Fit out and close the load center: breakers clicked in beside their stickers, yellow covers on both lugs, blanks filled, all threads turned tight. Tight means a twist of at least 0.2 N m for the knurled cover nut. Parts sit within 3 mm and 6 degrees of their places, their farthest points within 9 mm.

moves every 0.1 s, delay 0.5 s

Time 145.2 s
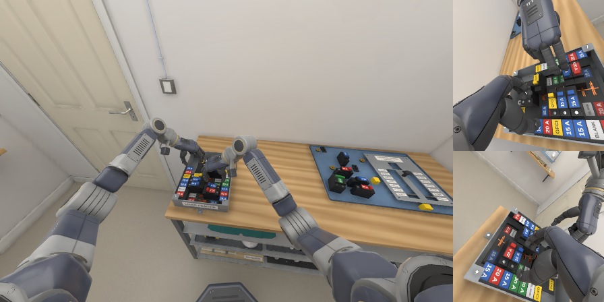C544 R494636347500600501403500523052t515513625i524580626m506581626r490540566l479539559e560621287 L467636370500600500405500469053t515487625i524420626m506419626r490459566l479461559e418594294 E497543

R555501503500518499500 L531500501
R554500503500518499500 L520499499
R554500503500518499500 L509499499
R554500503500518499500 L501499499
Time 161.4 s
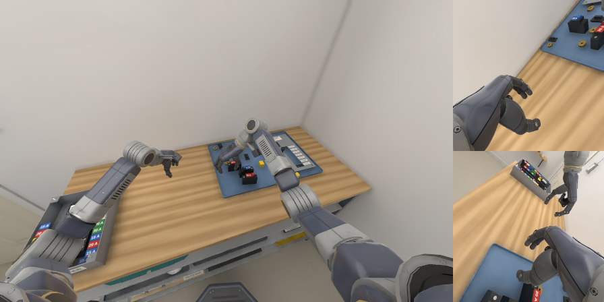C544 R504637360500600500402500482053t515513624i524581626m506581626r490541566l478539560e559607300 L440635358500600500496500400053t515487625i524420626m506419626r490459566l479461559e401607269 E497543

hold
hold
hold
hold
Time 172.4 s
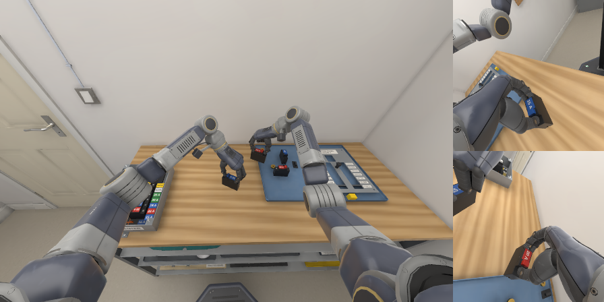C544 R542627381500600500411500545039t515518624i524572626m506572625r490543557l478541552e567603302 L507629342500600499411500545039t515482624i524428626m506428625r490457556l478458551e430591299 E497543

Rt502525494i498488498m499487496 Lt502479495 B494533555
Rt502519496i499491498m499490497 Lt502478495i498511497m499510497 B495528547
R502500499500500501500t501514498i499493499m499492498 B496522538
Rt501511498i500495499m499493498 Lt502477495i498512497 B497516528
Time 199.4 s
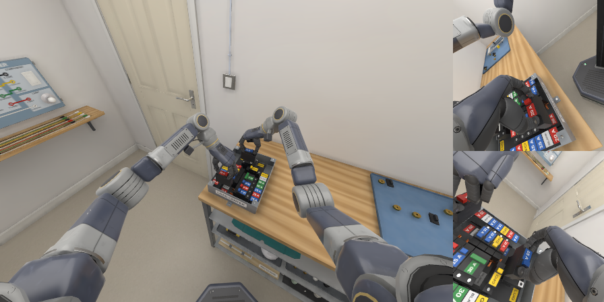C544 R529627381500600500411500546038t515519624i524572626m506572625r490543556l478542551e564604302 L500629346500600500411500546039t515482624i524428626m506428625r490457556l478459551e433590301 E497543

Rt501521496m499490497 Lt502477495
Lt501480496i499511498m499509497
Rt501520496i499490498 L500501499
Rt501519496m500491497 L503509500
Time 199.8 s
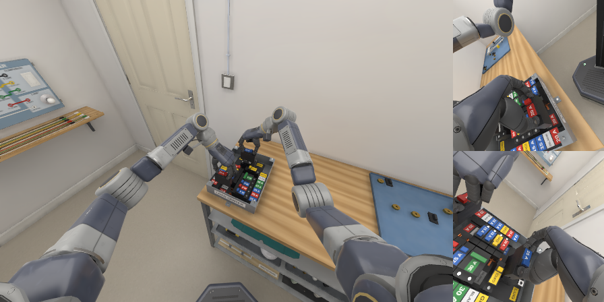C544 R529627381500600500411500545038t516519624i524572626m506572625r490543556l478542551e565604302 L499629346501600500411501546039t515482625i524428626m507428626r490457556l478459551e433590301 E497543

Ri499491498 L506519500500501500500t501481496
L505528499t501482497i499510498m500508498
L502532499t501484497i499509498m500507498
Rt501520496i499490498 L500528499t501485497i499508498
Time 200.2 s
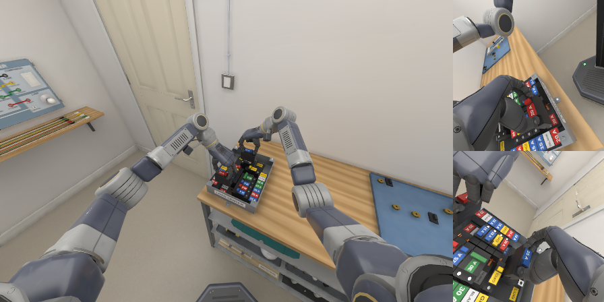C544 R529627381500600500411500545039t515518625i524572626m506572625r490543556l478542551e564604302 L499629347500600500411500546039t515482625i524428626m506428625r490457556l478459551e433591301 E497543

Rt502522495m500490497 L499520498
L500514498
L500512498t502480496i499510498m500509497
L500512499t502474494i499513497m500511496
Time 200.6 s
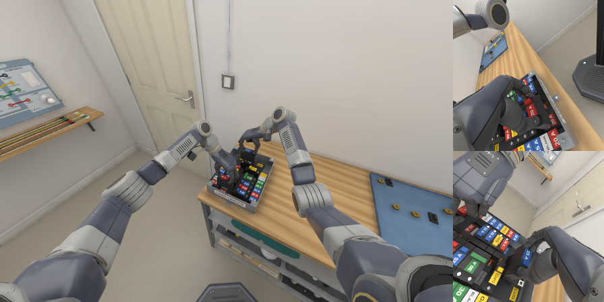C544 R529627381500600500411500545039t515518625i524572626m506572625r490543556l478542551e564604302 L501640347500600499411501546039t515482625i524428626m506428626r490457556l478459551e436595300 E497543

L499513499t503472493i498514496m499512496
Rt501521496 L499513498m499512496
L499515498t502473494i498513497
L499516499t503470492i498515496m500513495
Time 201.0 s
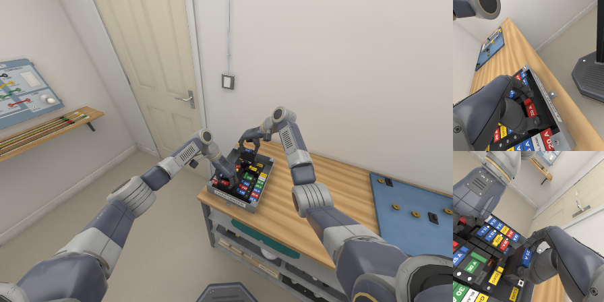C544 R529627381500600500411500545039t515518625i524572626m507572625r490543556l478542551e565604302 L501648347500600499411501546039t515482624i524429626m506428625r490457556l478459551e438598299 E497543

L499514499t504465490i498517496m500515495
Rt502520496m499491497 L499507499t504464489e499500500
L499500499e497498501
Rt502519496i499491498 L499498498t503466490
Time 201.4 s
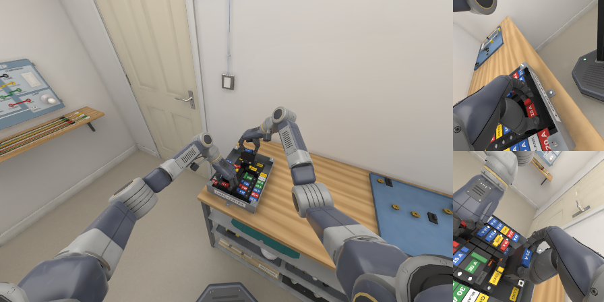C544 R529627382500600500411500545039t515518625i524572626m507572625r490543556l478542551e565604303 L501651348501600500411500546039t514483624i524429625m506429625r490457556l478459551e439599300 E497543

L499498498500500499500t502471492i498515496m499513495
Rt501520496 Lt502477495i499512497m499510497
Rt502522495i498489498m500490497 Lt501483497i499509498m499508498r500500499
Rt502523495 Lt501487498i499507498m500506498
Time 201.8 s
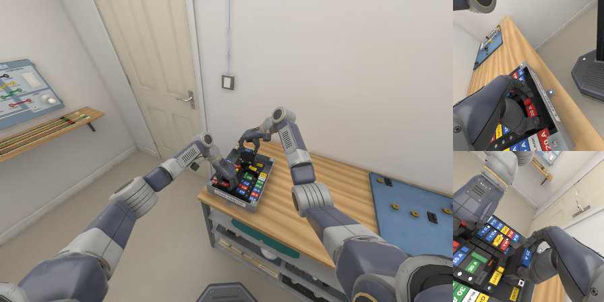C544 R529627382500600500411500545039t515518625i524572626m506572625r490543556l478542551e564604302 L501651348500600499411500546038t515482624i524429625m507429625r490457556l478459551e438597300 E497543

Lt501489499i499506499m500505499
R493500498i499489497 Lt500494499i500503499m500502499
R483501498t501521495 Lt500499500i501500500m499500500r500500501
R477502498500501500500i499490497 Lt500501500i500499500m500499500
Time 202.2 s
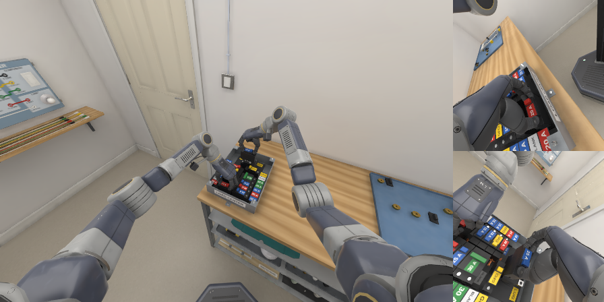C544 R529627381500600500411500545039t515518625i524572626m506572625r490543556l478542551e564604302 L501650347501600499411501546039t515482624i524429626m506429625r490457556l478459551e438598299 E497543

R476503499t501522495i499489498 Lt500502500i500498500m500498500
R482502498t502527493i499487497m499488496 Lt500503500i500496500m500496500
R492499498t502530491i499485496m499486495 Lt500506500i500491500m500492500r500501502l500501501
L500495498t500503500i500493500r500500503l500501504
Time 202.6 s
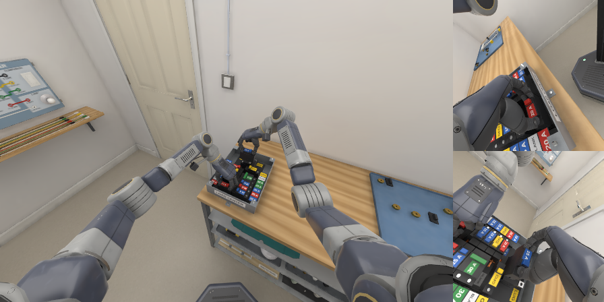C544 R526627381500600500411500545039t515518625i524572626m506572625r490543556l478542551e563604302 L501650347501600499411501546041t515484625i524428626m506428626r490457556l478459551e437598299 E497543

Rt502529492 L500486498m500496500r500502506l500501503
R500499499t502528493i498486497m500487496 L497476498500498500500t501499500r500500504l501501506
Rt502527493i498487497 L491467497500495500500r500500503
Rt502524494i498488497m500488496 L480468495500489500500r500500502l501501504
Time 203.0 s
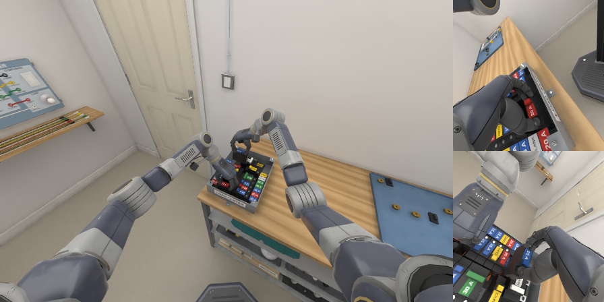C544 R519629381500600500411500546038t515519625i524572625m506572625r490543556l478542551e560604302 L501650347501600499411501546049t514487625i524423626m506423626r490457557l478459551e438598299 E497543

Rt502521495i499489498m499490497 L467479492500481500500t500499500r500500502l500500502e460507483
Rt501519496i499490498m499491497 L459491491500477500500e456514474
Ri499491498 L457497491500476500500r500501501l500500501e461517470
Rt501520496i499490498 L464499492500479500500r500501501e471515473
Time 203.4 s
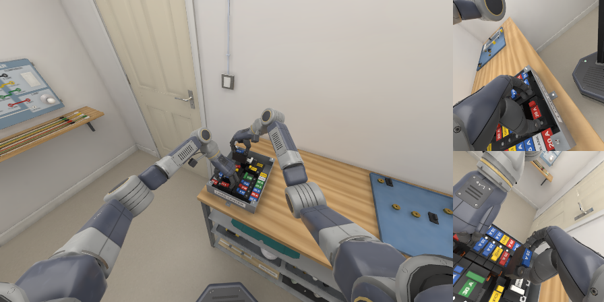C544 R518629381500600500411500546038t515519625i524572625m506572625r490543556l478542551e560604302 L499641347501600499410501543054t515488625i524419626m506419626r490458562l479460557e434596299 E497543

Rt501523495i499488498m500489497 L475500494500485500500e481510480
Rt502527493i499487497m500488496 L486500496500491500500r500501501
Ri499486497m500487496
Rt502526494i499487497m500488496
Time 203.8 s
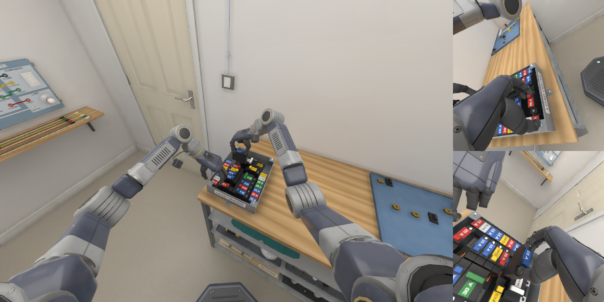C544 R519629381500600500411500546039t515519624i524572626m506572625r490543556l478542551e560604302 L484635344501600500401501513054t515487625i524419626m506419626r490458564l478461559e416602289 E497543

Rt502525494i499488497
Rt502523494m499489496
R500505499t502522495i498489498m499490497
R500515500500501500500i498490498
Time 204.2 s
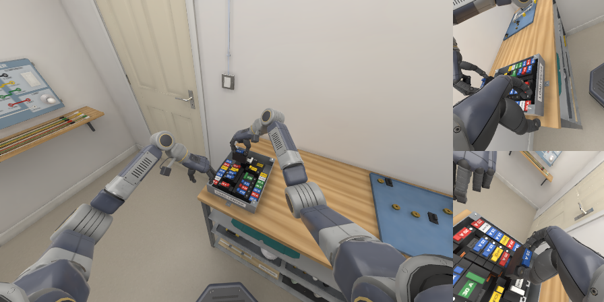C544 R519629381500600500411500546038t515519624i524572626m506572625r490543556l478542551e560604302 L476635342501600500400501497054t515487625i524419626m506419626r490460566l479461560e410605282 E497543

R500525500501502500500t502525494i498489497m500489496
R500531500i499488497
R500530498
R499523497500500501500t502528493i499487497m499487496
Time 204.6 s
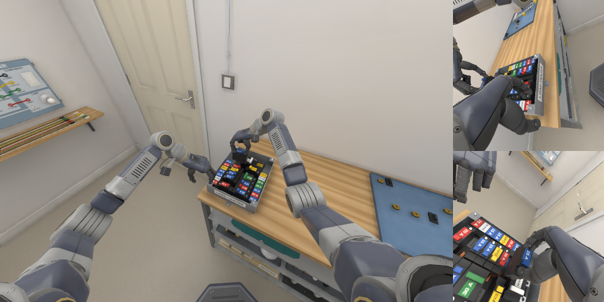C544 R519630381500600500411500546038t515518624i524572626m506572625r490543556l478542551e560605302 L476635342501600500400501497054t515487625i524419626m506419626r490460566l479461560e411605282 E497543

R499517497t502529492i499486497
R500513497
R500511498
R500512499t503527493
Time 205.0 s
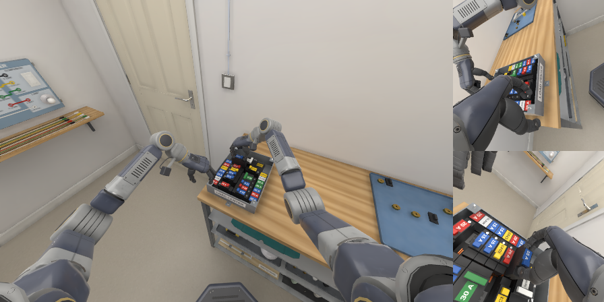C544 R518642382500600500412500548038t515518624i524572625m507572625r490543556l478542551e559609299 L476635342501600500400501497054t515487625i524419626m506419626r490460566l479461560e411605282 E497543

R500513499
R500513498t503524494i498488497m500488496
R501516498t502523495i498489498m500490497
R501516498t502522495 L500501501
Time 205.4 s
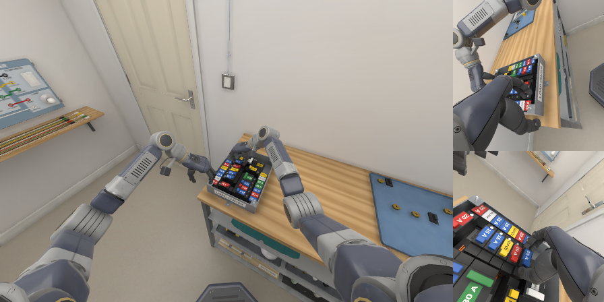C544 R518649381499600500412499548038t515519624i524572626m506572625r490543556l478542551e559611297 L476635342501600500400501497054t515487625i524419626m506419626r490460566l479461560e411605282 E497543

R501511498t502528493i498487497m500488496
R501503498t503531492i498485497m500486496
R501498498t503534490i498483496m499484495
Rt503535489i498483495m499484494
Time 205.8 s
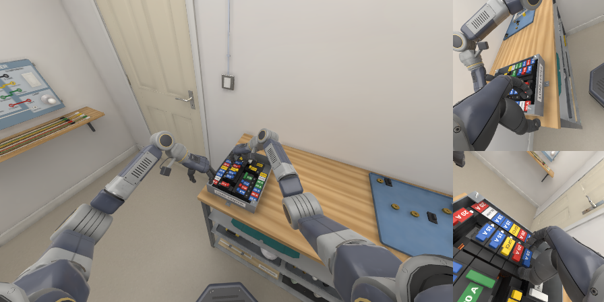C544 R518651383499600501412498548038t515518624i524571625m506572625r490543556l478542551e558611299 L476635343501600501400501497054t515487625i524419626m506419626r490460566l479461560e411605284 E497543

Rt503533491i498484496m499485495
R501498498501500500500t502528493i499486497m500487496
Rt502524494i499488497m500489496
Rt501512498i500494499m500494498 L499500505500497500500t500495500i500505500m500506500
